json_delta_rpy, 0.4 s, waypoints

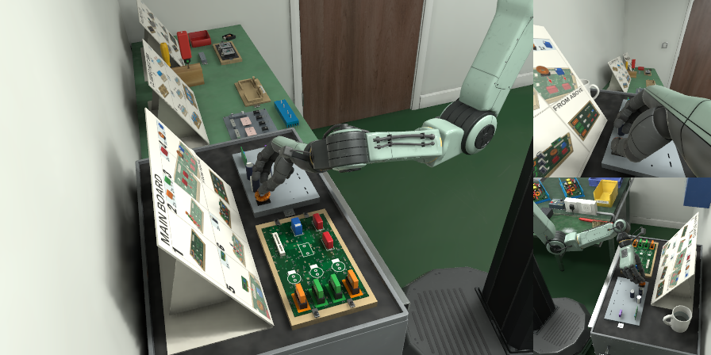R 673 112 62, 58 -4 -81, 13 -98 14, 19, tips 20 37 149, 31 75 150, 8 75 150, -14 48 80. Camera 639 934 710, 2 -79 -61, -100 3 -8

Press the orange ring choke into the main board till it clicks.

{"arm": {"position": {"x": -0.2, "y": -1.0, "z": -30.1}, "rotation": {"roll": 0.0, "pitch": 0.1, "yaw": -0.4}, "grip": 0.16, "thumb": {"thumb_x": 0.2, "thumb_y": 0.0, "thumb_z": 0.0}, "index": {"index_x": -0.1, "index_y": 0.0, "index_z": 0.7}, "middle": {"middle_x": 0.0, "middle_y": -0.1, "middle_z": 0.5}, "ring": {"ring_x": 0.0, "ring_y": -0.7, "ring_z": 0.2}}}
